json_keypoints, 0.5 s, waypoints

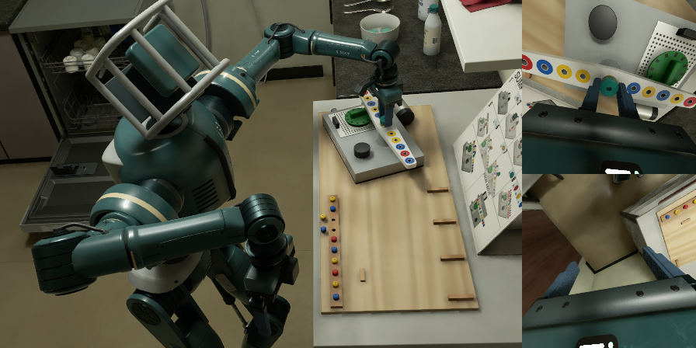R 382 -292 338, 0 0 -100, 0 100 0, 110. L 386 517 133, 0 0 -100, -60 80 0, 29. Base. Camera 709 -885 1236, -35 66 -66, 92 36 -13
{"right": {"points": [381.7, -291.9, 458.4, 381.7, -356.9, 338.4, 381.7, -226.9, 338.4]}, "left": {"points": [386.0, 516.8, 253.0, 371.4, 536.4, 133.1, 400.7, 497.7, 133.0]}, "base": [0.0, 0.0, 0.000]}

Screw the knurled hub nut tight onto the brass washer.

{"right": {"points": [381.7, -292.1, 458.4, 381.6, -357.1, 338.4, 381.7, -227.1, 338.4]}, "left": {"points": [386.1, 517.6, 253.0, 384.0, 537.3, 132.9, 388.0, 496.9, 133.1]}, "base": [-0.1, 0.1, 0.000]}
